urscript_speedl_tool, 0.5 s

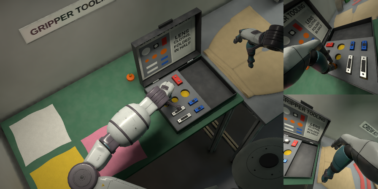R 416 1162 867, 0 100 0, -27 0 96, 119, tips 21 -14 152, 30 130 154, 6 130 155. L 69 1404 756, 0 100 2, -29 1 -96, 0, tips 22 -43 153, 24 -72 155, 8 -55 79. Base. Camera 1490, -4 87 49, 100 4 0

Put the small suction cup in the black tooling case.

speedl(in_tool([0.000, 0.000, 0.000, 0.00, 0.00, 0.00]), a=5) # right
rq_move(0) # right
set_thumb([0.000, 0.000, 0.000]) # right
set_index([0.000, 0.000, 0.000]) # right
set_middle([0.000, 0.000, 0.000]) # right
speedl(in_tool([0.000, 0.000, 0.025, 0.01, 0.00, 0.00]), a=5) # left
rq_move(255) # left
set_thumb([0.000, 0.000, 0.000]) # left
set_index([0.000, 0.000, 0.000]) # left
set_middle([0.000, 0.000, 0.000]) # left
set_base([0.000, 0.000, 0.000])
